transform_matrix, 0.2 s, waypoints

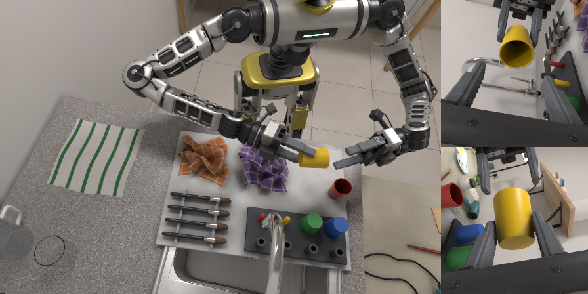R 434 -97 369, 57 82 0, 0 0 100, 45. L 452 -3 370, 16 -99 -3, 1 3 -100, 73. Base. Camera 702 -379 1011, -45 10 -89, 16 99 3
right matrix: -0.819 0.000 0.573 0.434 0.573 -0.002 0.819 -0.097 0.002 1.000 0.002 0.369; gripper: 0.045
left matrix: -0.987 0.008 0.161 0.452 -0.161 0.027 -0.987 -0.003 -0.012 -1.000 -0.026 0.370; gripper: 0.073
base: 0.000 0.000 0.000

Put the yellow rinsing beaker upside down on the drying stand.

right matrix: -0.819 0.001 0.573 0.435 0.573 0.006 0.819 -0.097 -0.002 1.000 -0.006 0.369; gripper: 0.042
left matrix: -0.987 0.037 0.154 0.455 -0.149 0.120 -0.982 0.009 -0.054 -0.992 -0.113 0.367
